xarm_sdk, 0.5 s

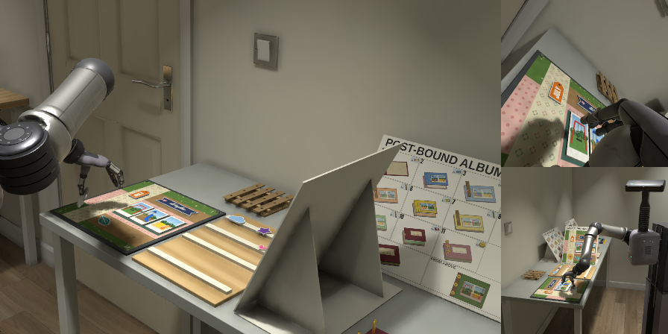R 541 27 871, 11 -9 -99, 72 -68 14, 81, tips 13 -12 102, 17 79 107, 4 85 106, -11 82 102. Base. Camera -723 -888 1509, 87 35 -35, 38 -92 3
arm.set_servo_cartesian([541.1, 26.6, 871.5, 171.9, -0.3, 46.7])
arm.set_gripper_position(850)
arm.move_thumb(12.8, -11.6, 101.8)
arm.move_index(17.3, 79.2, 107.1)
arm.move_middle(3.5, 84.5, 105.8)
arm.move_ring(-10.8, 82.2, 102.2)
base.move(0.0, 0.0, 0.0)

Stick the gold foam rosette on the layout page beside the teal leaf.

arm.set_servo_cartesian([537.4, 29.6, 871.8, 171.9, 0.0, 47.2])
arm.move_thumb(12.7, -8.8, 103.8)
arm.move_index(17.3, 89.0, 104.3)
arm.move_middle(3.5, 89.8, 105.7)
arm.move_ring(-10.9, 90.3, 101.9)
base.move(0.0, 0.1, 0.0)
